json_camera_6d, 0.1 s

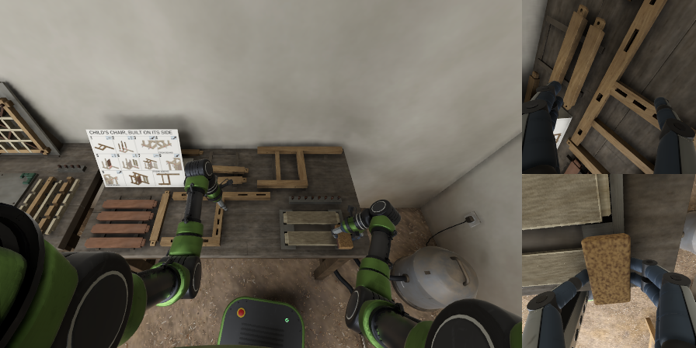R 355 264 933, 1 57 82, 100 -1 0, 51, tips 0 -34 144, 12 34 147, -12 34 146. L -185 85 977, 2 15 99, 39 91 -15, 126, tips 0 75 145, 12 -74 147, -12 -74 147. Base. Head 8 55. Camera 1770, 0 -57 -82
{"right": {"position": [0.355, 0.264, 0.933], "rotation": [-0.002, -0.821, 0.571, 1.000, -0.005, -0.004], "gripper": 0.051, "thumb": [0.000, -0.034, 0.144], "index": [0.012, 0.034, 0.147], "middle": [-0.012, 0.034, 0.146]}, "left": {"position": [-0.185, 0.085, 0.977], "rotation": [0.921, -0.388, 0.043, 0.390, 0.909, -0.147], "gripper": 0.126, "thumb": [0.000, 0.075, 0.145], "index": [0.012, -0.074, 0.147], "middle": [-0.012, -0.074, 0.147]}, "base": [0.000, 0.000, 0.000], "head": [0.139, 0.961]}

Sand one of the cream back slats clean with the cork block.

{"right": {"position": [0.356, 0.265, 0.935], "rotation": [-0.002, -0.821, 0.571, 1.000, -0.004, -0.002], "gripper": 0.036, "thumb": [0.000, -0.003, 0.133], "index": [0.012, 0.007, 0.139], "middle": [-0.012, 0.007, 0.139]}, "left": {"position": [-0.185, 0.085, 0.977], "rotation": [0.921, -0.387, 0.044, 0.389, 0.909, -0.147], "gripper": 0.126, "thumb": [0.000, 0.075, 0.145], "index": [0.012, -0.074, 0.147], "middle": [-0.012, -0.074, 0.147]}, "base": [0.000, 0.000, 0.000], "head": [0.139, 0.961]}
